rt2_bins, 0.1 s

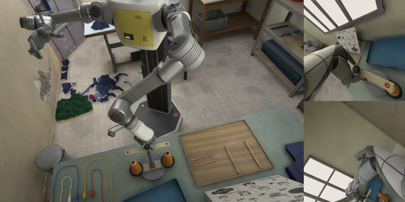R 532 -183 700, 23 97 8, 97 -22 -5, 104, tips 9 -10 133, 25 112 135, 7 113 135, -11 113 131. L 671 274 307, 0 0 -100, -9 -100 0, 22, tips 14 -24 134, 16 -78 135, 7 -47 80, -11 -43 71. Base. Camera 965 495 1104, -54 -29 -79, -37 92 -9

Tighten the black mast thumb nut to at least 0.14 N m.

0 128 128 128 128 128 128 0 128 128 128 128 128 128 128 128 128 128 128 128 128 128 128 128 128 128 200 128 128 128 128 128 128 128 128 128 128 128 128 128 128 128
